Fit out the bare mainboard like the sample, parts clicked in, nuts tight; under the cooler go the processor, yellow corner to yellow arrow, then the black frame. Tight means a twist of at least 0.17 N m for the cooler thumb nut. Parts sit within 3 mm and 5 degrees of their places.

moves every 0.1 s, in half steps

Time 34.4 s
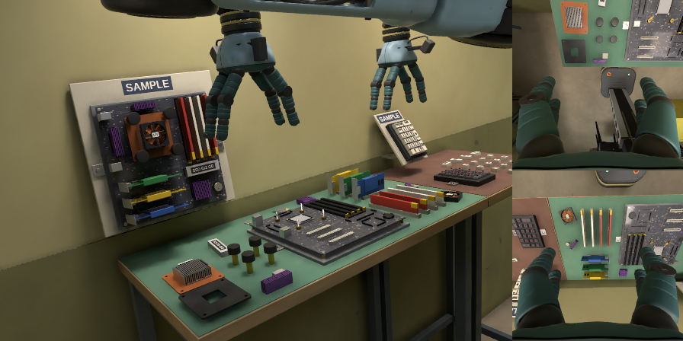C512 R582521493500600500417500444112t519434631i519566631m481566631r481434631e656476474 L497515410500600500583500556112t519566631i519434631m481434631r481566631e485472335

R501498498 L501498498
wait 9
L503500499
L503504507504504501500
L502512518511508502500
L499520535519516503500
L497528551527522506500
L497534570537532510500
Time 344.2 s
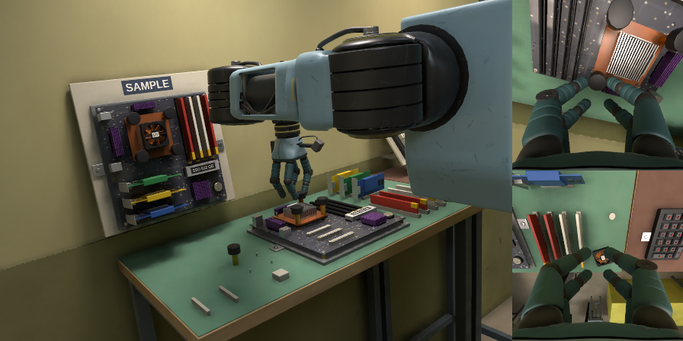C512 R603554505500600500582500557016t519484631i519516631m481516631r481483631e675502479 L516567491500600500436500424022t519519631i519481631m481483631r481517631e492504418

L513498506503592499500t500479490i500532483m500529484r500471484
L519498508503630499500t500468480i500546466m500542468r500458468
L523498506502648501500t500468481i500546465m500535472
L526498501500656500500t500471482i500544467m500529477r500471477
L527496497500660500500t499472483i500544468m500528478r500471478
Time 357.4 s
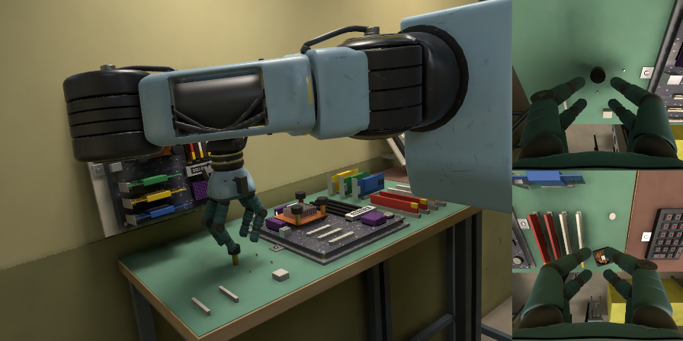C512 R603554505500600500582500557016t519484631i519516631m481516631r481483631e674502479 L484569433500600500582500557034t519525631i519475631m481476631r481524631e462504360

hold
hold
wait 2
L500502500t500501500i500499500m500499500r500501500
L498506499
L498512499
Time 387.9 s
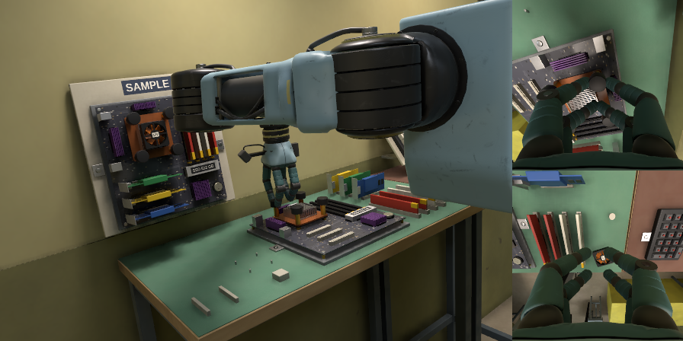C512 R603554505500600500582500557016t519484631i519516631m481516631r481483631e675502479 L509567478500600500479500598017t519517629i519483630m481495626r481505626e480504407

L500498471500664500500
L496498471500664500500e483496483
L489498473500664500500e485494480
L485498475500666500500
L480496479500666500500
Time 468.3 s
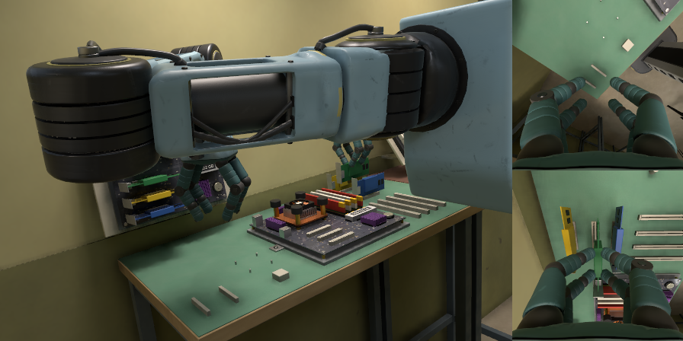C512 R560558522500600500557500418005t519490630i519511631m481511631r481490631e632501496 L479547409500600500595500470033t519524631i519476631m481476631r481524631e468502334

R453436399
R445446386
R440462376e453474497
R437476366
R436488364
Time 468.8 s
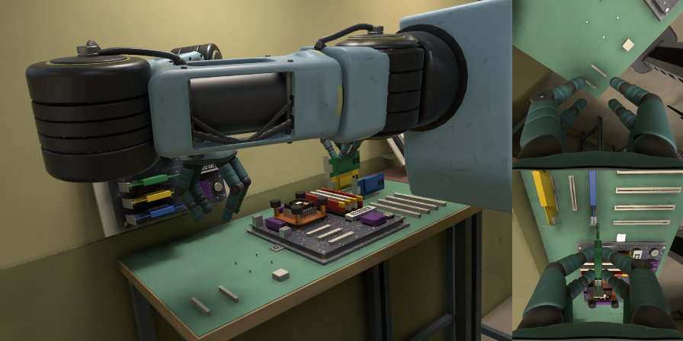C512 R548550499500600500557500418005t519490630i519511631m481511631r481490631e626495496 L479547409500600500595500470033t519524631i519476631m481476631r481524631e468502334

R436492361500500500500
R436496361
R436502361
R436512364
R437524369
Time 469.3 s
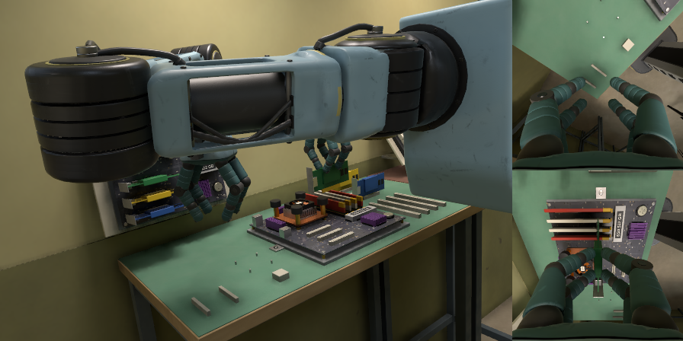C512 R534550472500600501557501418005t519490630i519511631m481511631r481490630e610494493 L479548409500600500595500470033t519524631i519476631m481476631r481524631e468502334

R442540380
R450550393
R463552416
R474548439
R485536463
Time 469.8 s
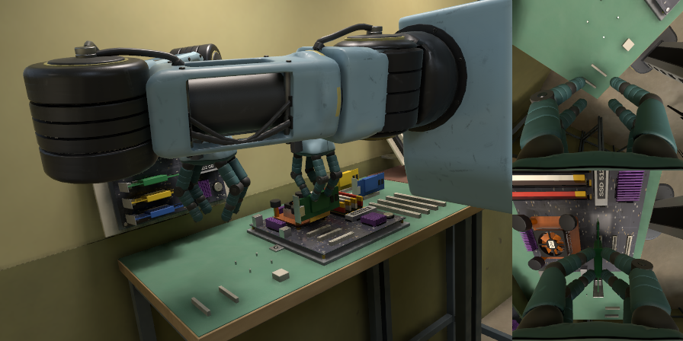C512 R525559454500600501557500418005t519490630i519511631m481511631r481490630e595497487 L479548409500600500595500470033t519524631i519476631m481476631r481524631e468502334

R492524480
R498512492
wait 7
Rt500526484i500459468
R504500501
hold
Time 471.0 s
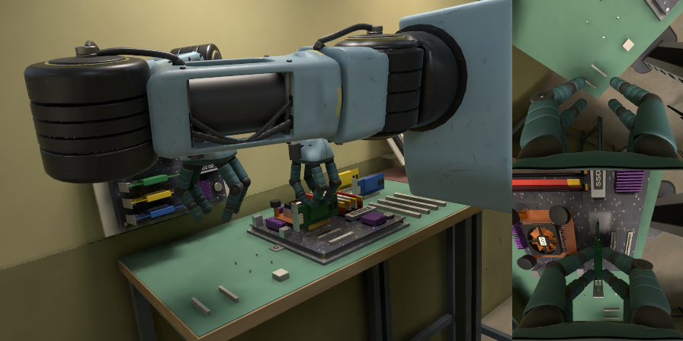C512 R524562453500600500557500418005t519490630i519511631m481511631r481490630e593499486 L479548409500600500595500470033t519524631i519476631m481476631r481524631e468502334

hold
hold
R503498499
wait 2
R503500499t500530479i500455458m500455458r500543460
R503502499t500531478i500454456m500454456r500544458
R501506498500502500500t500532478
R501508498
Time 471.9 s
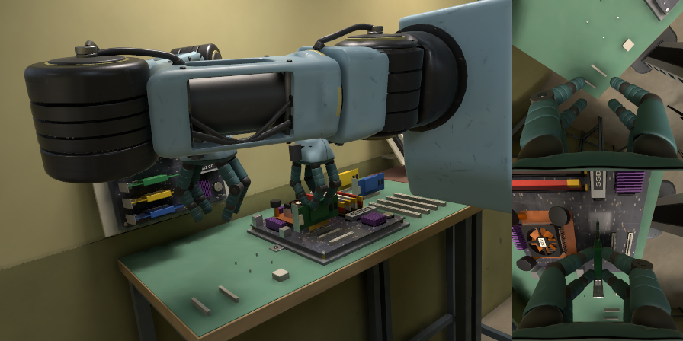C512 R524562453500600500556500417005t519491630i519511631m481511631r481490630e593499486 L479548409500600500595500470033t519524631i519476631m481476631r481524631e468502334

R501514498
R503518499
R503524499
R504528501
R503532499
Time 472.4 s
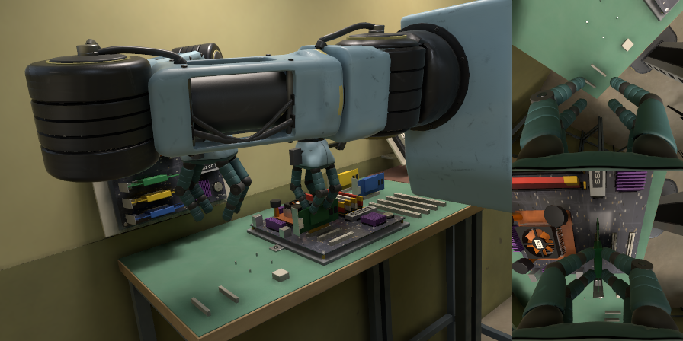C512 R524564453499600500556501417005t519491630i519511630m481511631r481490630e593500486 L479547409500600500595500470033t519524631i519476631m481476631r481524631e468501334

R503534499t500532476i500454457m500454457r500544458
hold
R502524501498500499500
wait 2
R502516501t500531478i500455459m500455459r500543460
R502508501t500530480i500456462m500456462r500542463
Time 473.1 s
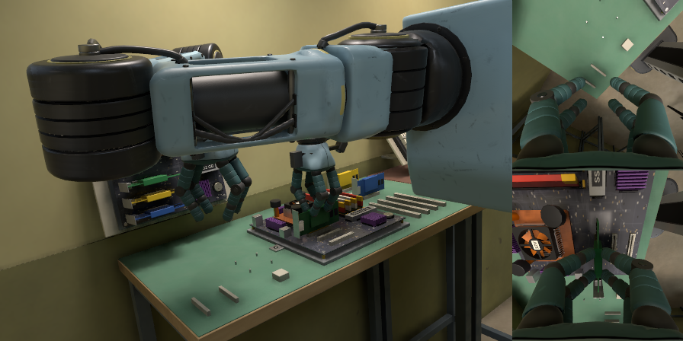C512 R525566452499600500556500417005t519491629i519511630m481511631r481491630e593501486 L479547409500600500595500470033t519524631i519476631m481476631r481524631e468502334

R502500501t500529481i500457464m500457464r500541465
R502494501t500528482i500458465m500458465r500540466
Ri500458466m500458466r500540467
R503494499i500459467m500459467r500539468
hold
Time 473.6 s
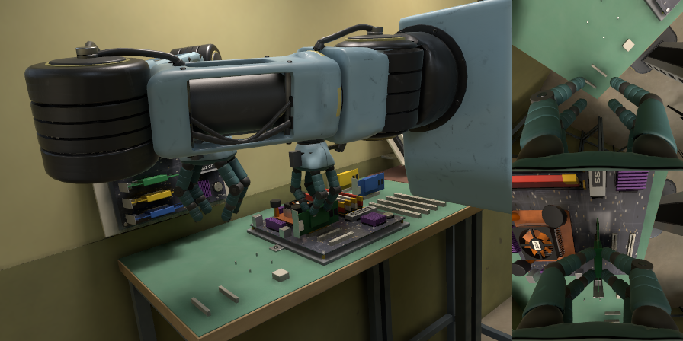C512 R524565453500600499556500417005t519490629i519511631m481511631r481490630e593501486 L479548409500600500595500470033t519524631i519476631m481476631r481524631e468502334

R503494499t500527483i500459468m500459468r500539469
hold
hold
Rt500515492i500477487m500476487r500522487
Rt500500499i500500499m500500499r500500499
Rt500498500i500502500m500502500r500498500
Rt500497500i500503500m500503500r500497500
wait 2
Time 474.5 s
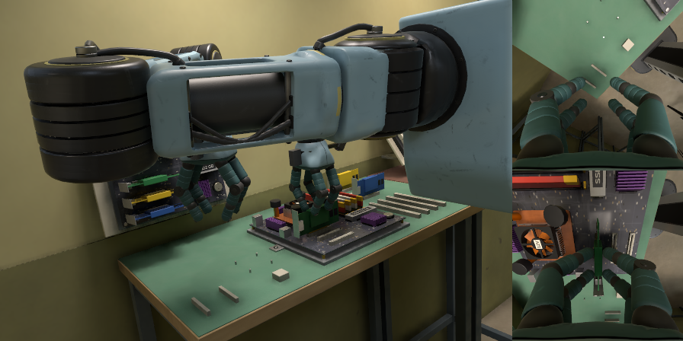C512 R524565453500600500556500417012t519487630i519515631m481515631r481487630e593500486 L479547409500600500595500470033t519524631i519476631m481476631r481524631e468501334

Ri500501500m500501500r500498500
Rt500498501m500502500r500497500
R503496499t500497501i500501500
R504490501i500501500r500498501
R507480507i500501500
R511472520
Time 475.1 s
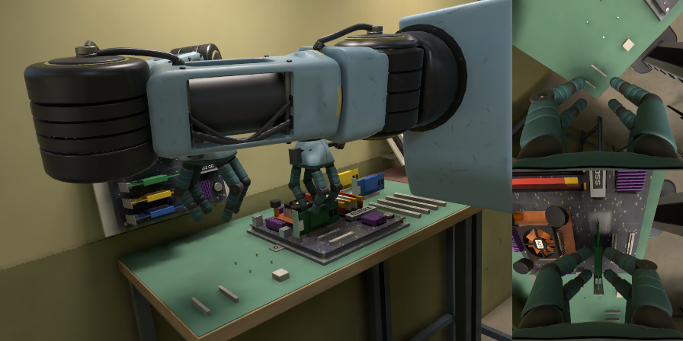C512 R525563453500600500556500417017t519484631i519516631m481517631r481484631e593500486 L479548409500600500595500470033t519524631i519476631m481476631r481524631e468502334

R519468542
R528466568
R539468595
R546474617
R550480632
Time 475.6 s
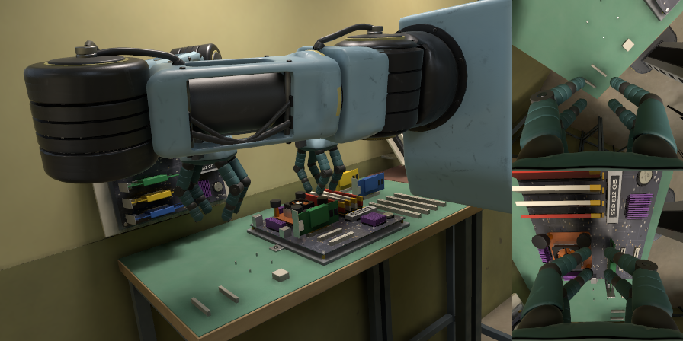C512 R530557466500600500556500417017t519484631i519517631m481517631r481483631e602497491 L479547409500600500595500470033t519524631i519476631m481476631r481524631e468502334

R554484640
R556490641
R556496641e565498516
R556502641
R555508642
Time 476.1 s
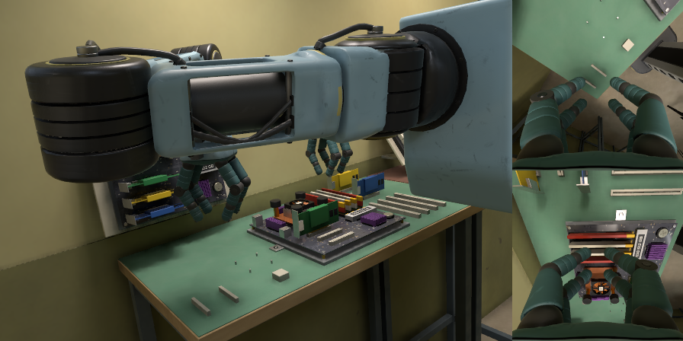C512 R540556494500600499556499417017t519484631i519517631m481517631r481483631e617497495 L479547409500600500595500470033t519524631i519476631m481476631r481524631e468502334

R556514644503498499500
R555520642
R555524638
R552530633
R547530618
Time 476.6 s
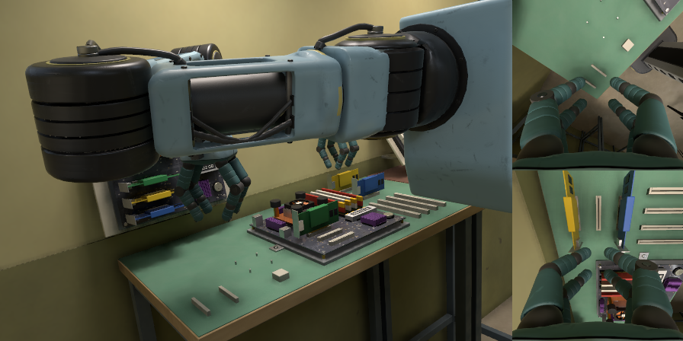C512 R550560522500600499557499418017t519484631i519517631m481517631r481483631e622500496 L479547409500600500595500470033t519524631i519476631m481476631r481524631e468502334

R540530601
R530524572
R519518547
R510512524
hold
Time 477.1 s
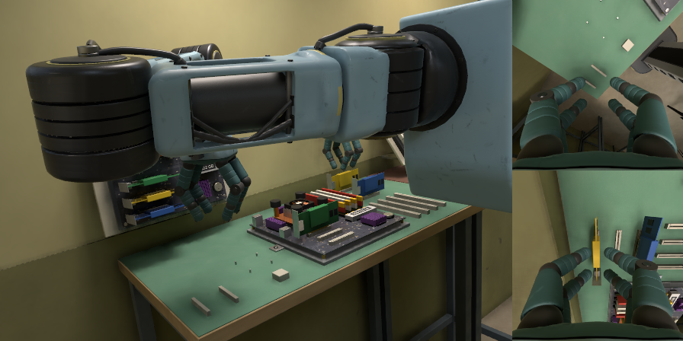C512 R556564537500600500557500418017t519484631i519517631m481517631r481483631e621503496 L479547409500600500595500470033t519524631i519476631m481476631r481524631e468502334

hold
R503500499500500500500
hold
hold
R501498498
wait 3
R501502498t500496501i500503500m500503500r500497500
R501506498
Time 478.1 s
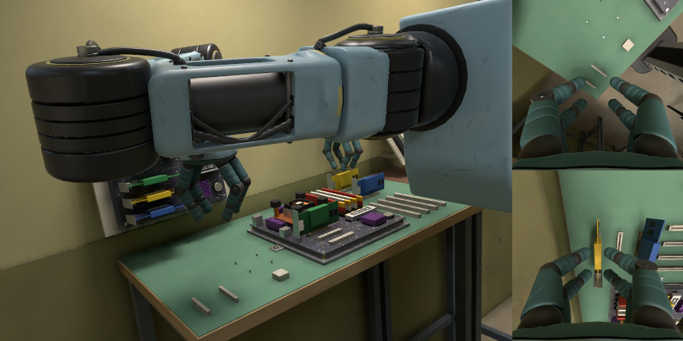C512 R556565537500600500557500418018t519483631i519517631m481517631r481483631e621503496 L479547409500600500595500470033t519524631i519476631m481476631r481524631e468502334

R502512497t500497500i500503500
R504518498
R504522498
R503524499
R501520498
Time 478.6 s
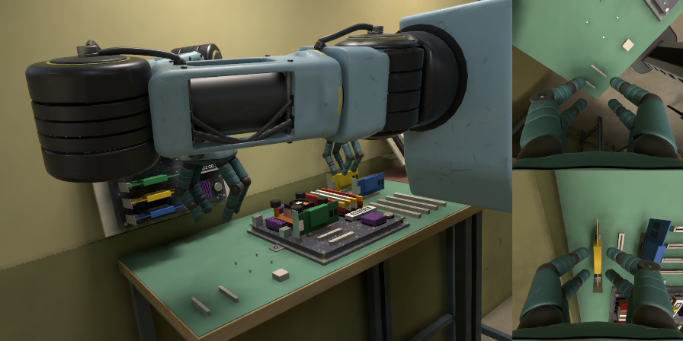C512 R556568537500600500557500418024t519480631i519520631m481520631r481480631e620504496 L479547409500600500595500470033t519524631i519476631m481476631r481524631e468502334

R501514498
hold
hold
hold
hold
Rt500504500i500495500m500495500r500506500
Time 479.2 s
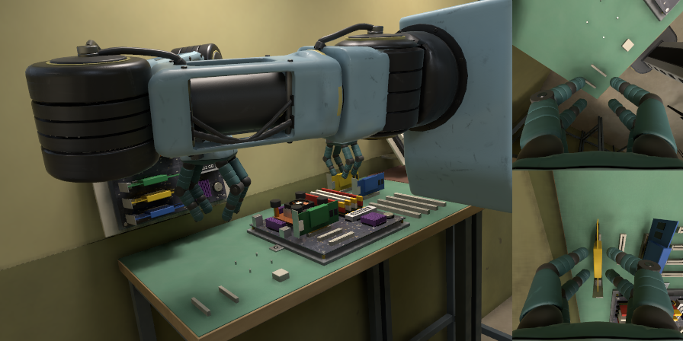C512 R556570537500600500557500418024t519480631i519520631m481520631r481480631e620505496 L479547409500600500595500470033t519524631i519476631m481476631r481524631e468502334

hold
Rt500504500i500495500m500495500r500506500
Rt500504500i500495500m500495500r500506500
Rt500504500i500495500m500495500r500506500
Rt500504500i500495500m500495500r500506500
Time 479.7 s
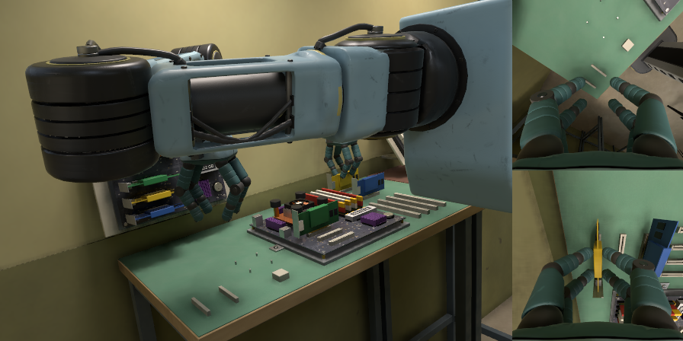C512 R556570537500600500557500418011t519487631i519513631m481513631r481488632e620505496 L479547409500600500595500470033t519524631i519476631m481476631r481524631e468502334

Rt500504500i500499500m500500499r500501499
Rt500501500i500498499m500497499r500504498
Rt500511495i500481491m500480491r500521490
Rt500521488i500465478m500465478r500535477
Rt500527482i500458467m500458467r500543466
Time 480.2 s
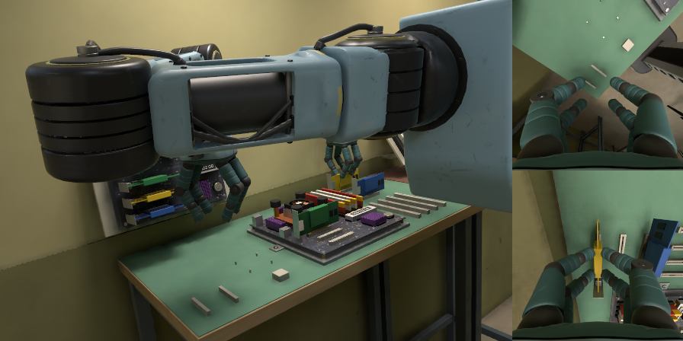C512 R556570537500600500557500418006t519490630i519511631m481511631r481490631e620505496 L479547409500600500595500470033t519524631i519476631m481476631r481524631e468502334

Ri500459468
R503494499m500459468
R503490499t500525484
R502480497
R500468493
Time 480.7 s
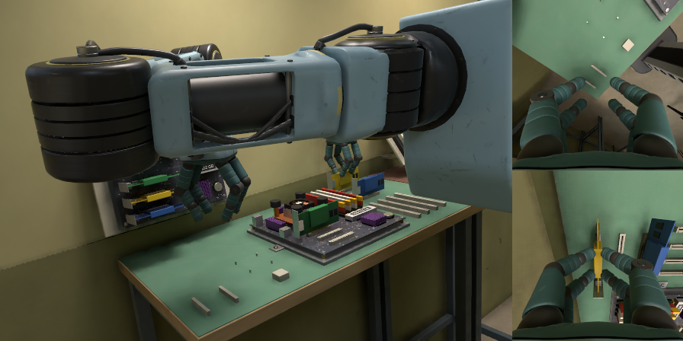C512 R556569537500600500557500418005t519490629i519511631m481511631r481490631e620505496 L479547409500600500595500470033t519524631i519476631m481476631r481524631e468502334

R498458482
R492450463
R484446438
R477444411
R470448389
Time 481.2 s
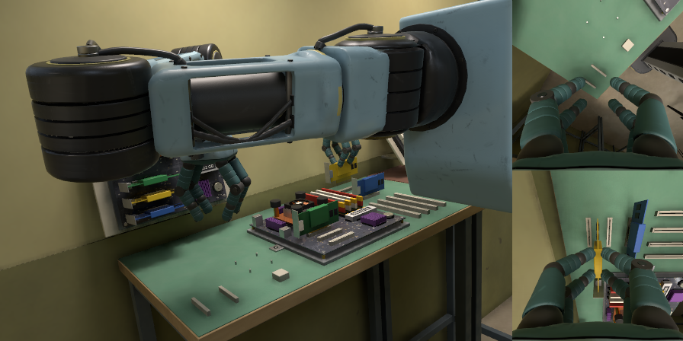C512 R553559527500600500557500418005t519490629i519511631m481511631r481490631e623501496 L479547409500600500595500470033t519524631i519476631m481476631r481524631e468502334

R465450371e504472498
R462454362e492472497
R462460355e483474496
R461468352e475478495
R461478349
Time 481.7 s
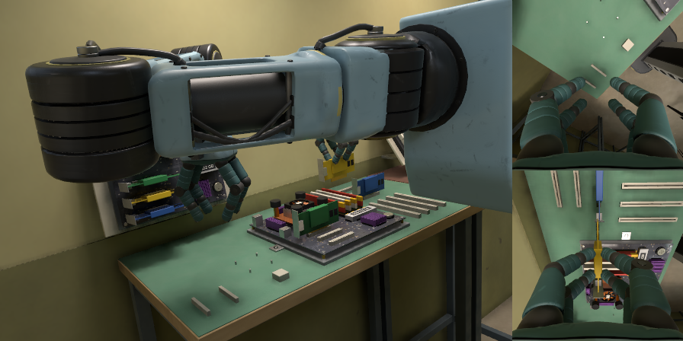C512 R545551500500600501557501418005t519490629i519511631m481511631r481490631e622495496 L479548409500600500595500470033t519524631i519476631m481476631r481524631e468502334

R460482351
R459486348
R459488348
R459490348
R461498352
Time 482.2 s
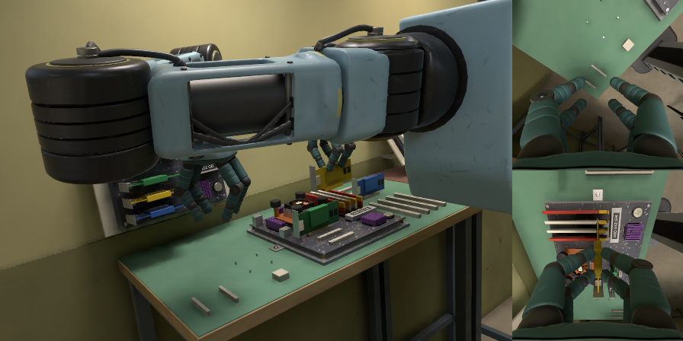C512 R537548471500600501557500418005t519490629i519511631m481511631r481490631e611493493 L479547409500600500595500470033t519524631i519476631m481476631r481524631e468502334

R461508359
R467524372
R472542393
R481556419
R489560446
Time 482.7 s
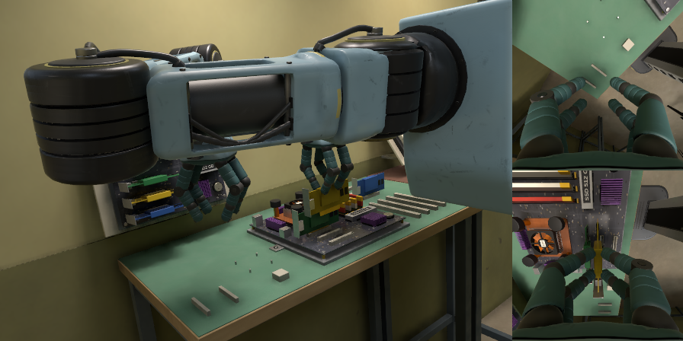C512 R530555449501600500557500418005t519490629i519511631m481511631r481490631e597494488 L479548409500600500595500470033t519524631i519476631m481476631r481524631e468502334

R496554468
R499538484
R500524493
hold
hold
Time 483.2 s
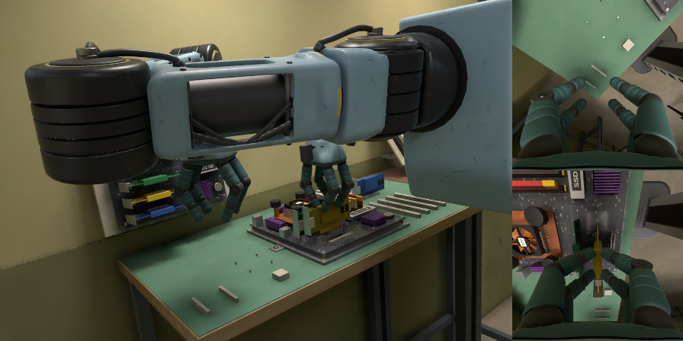C512 R529562446500600500557500418005t519490629i519511631m481511631r481490631e594497486 L479547409500600500595500470033t519524631i519476631m481476631r481524631e468502334

hold
Rt499524485i500459467m500459467
hold
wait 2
R503500499t500529480i500455459m500454458r500546458
R503502499t500531479i500454457m500453456r500547455
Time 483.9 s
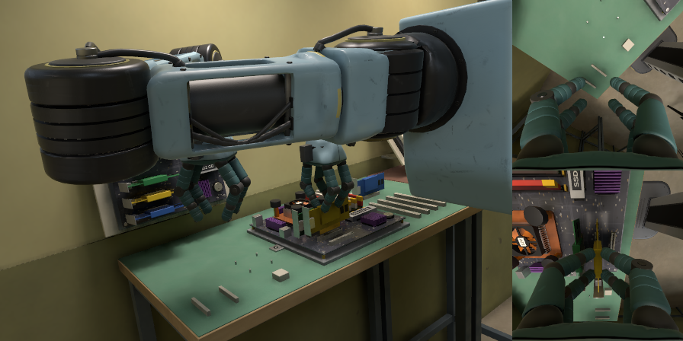C512 R529562446500600500557500418005t518490629i519511630m481511631r481490631e594497486 L479548409500600500595500470033t519524631i519476631m481476631r481524631e468502334

R503506499502502501500i500454456m500453455
R503510499
R503516499
R504520501
R504524501
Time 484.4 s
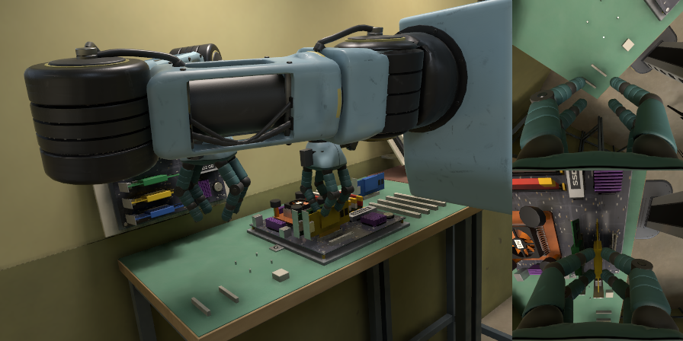C512 R529564446500600501556501417005t518490629i519511630m481511631r481490631e593498486 L479547409500600500595500470033t519524631i519476631m481476631r481524631e468502334

R504528501
R504532501
R503534502t500531477i500454457m500454456
hold
hold
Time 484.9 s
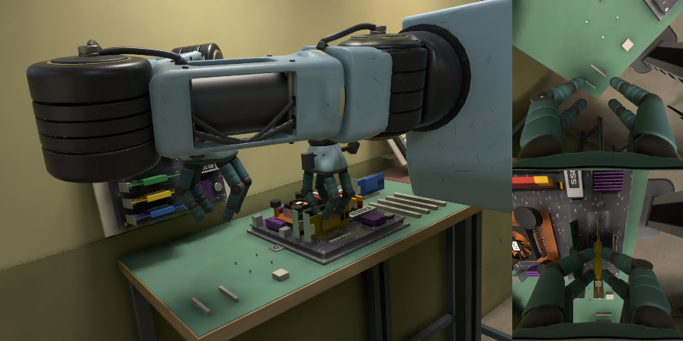C512 R529566446499600500556501417005t518490629i519511630m481511630r481491631e593499487 L479547409500600500595500470033t519524631i519476631m481476631r481524631e468502334

hold
R502518501t500530479i500455459m500454458r500546457
R502510501t500529481i500456462m500456461r500545460
R502502501t500528482i500457464m500457463r500544462
R502496501t500527483i500458466m500457465r500543464
R503494499r500542464
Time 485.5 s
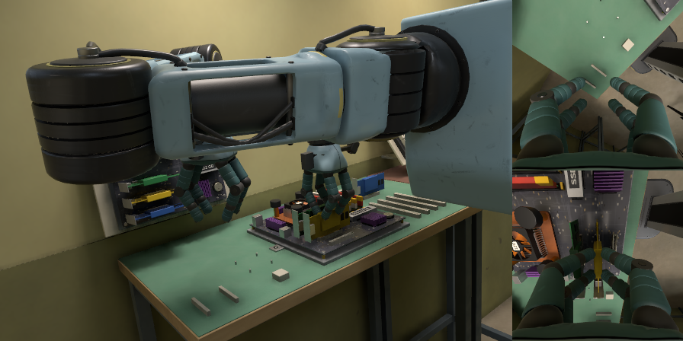C512 R529565446500600500556500417005t518490629i519511630m481511631r481491631e593499487 L479548409500600500595500470033t519524631i519476631m481476631r481524631e468502334

Ri500459467m500458466r500542465
hold
Rt500526484i500459468m500459467r500542466
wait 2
R503496499t500514493i500477487m500476487r500524486
Rt500501500i500500499m500501500r500500499
Rt500498500i500502500m500502500r500498500
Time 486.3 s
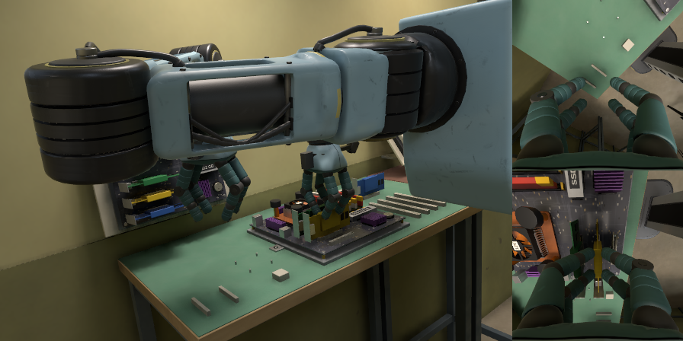C512 R529565446500600500556500417008t518489630i519513631m481513631r481489631e593499487 L479547409500600500595500470033t519524631i519476631m481476631r481524631e468502334

Rt500497500i500503500m500503500r500497500
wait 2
Ri500501500m500501500r500497500
Rt500499501i500502500m500502500r500497500
R503496499t500498501r500497500
R503490499t500498501
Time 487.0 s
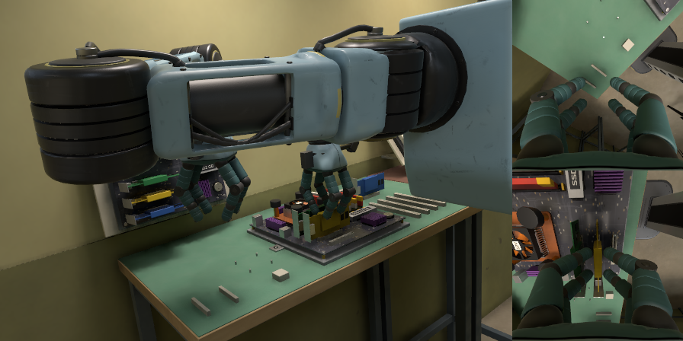C512 R529565446500600500556500417015t518485630i519516631m481517631r481484631e593499486 L479547409500600500595500470033t519524631i519476631m481476631r481524631e468502334

R507480505r500498500
R511472512
R520466531t500499500
R531464550
R544464574
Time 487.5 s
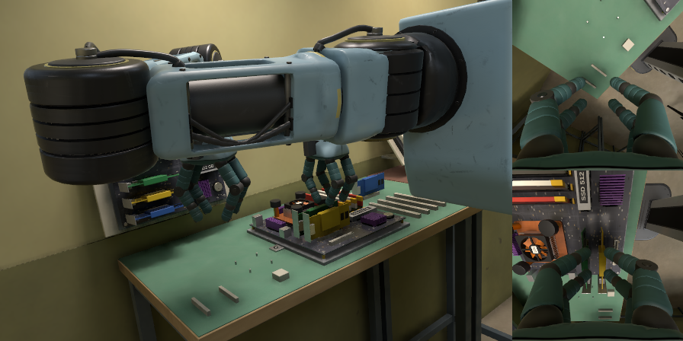C512 R532559451500600500556501417017t518483631i519517631m481517631r481483631e597496488 L479548409500600500595500470033t519524631i519476631m481476631r481524631e468502334

R555470596
R566478612e598488534
R571484622
R573490626
R575496627
